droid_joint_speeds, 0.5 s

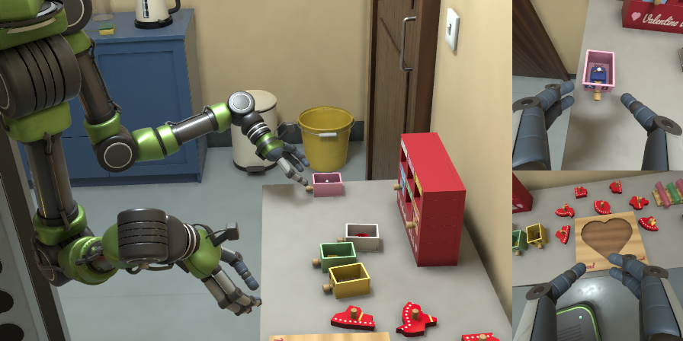R joints 55 -12 139 62 -114 67, 385 -392 201, 63 -14 -76, -21 -98 0, 32, tips 0 -25 145, 12 24 146, -12 24 146. L joints 14 2 98 54 -83 51, 607 217 61, 68 -13 -72, -18 -98 0, 67, tips 0 43 146, 12 -41 147, -12 -41 147. Torso joints 586. Base. Camera 309 -1229 920, 10 86 -50, 99 -15 -6

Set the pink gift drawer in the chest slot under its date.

[0.00, 0.00, 0.00, 0.00, 0.00, 0.00, 0.74, 0.000, 0.000, 0.000, 0.000, 0.000, 0.000, 0.000, 0.000, 0.000, -0.03, 0.05, -0.16, 0.00, 0.08, -0.07, 0.46, 0.000, 0.000, 0.000, 0.000, 0.000, 0.000, 0.000, 0.000, 0.000, 0.000, 0.000, 0.000, 0.000]
